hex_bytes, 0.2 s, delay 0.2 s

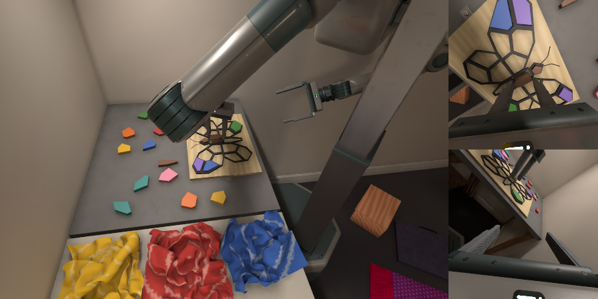R 300 634 959, -91 41 3, -27 -66 71, 128. L 0 656 771, 4 99 14, -96 0 27, 53. Base. Camera 691, 3 69 72, 100 -5 0

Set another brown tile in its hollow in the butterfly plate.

80080080080080080000080380481A800800800A1C800800800
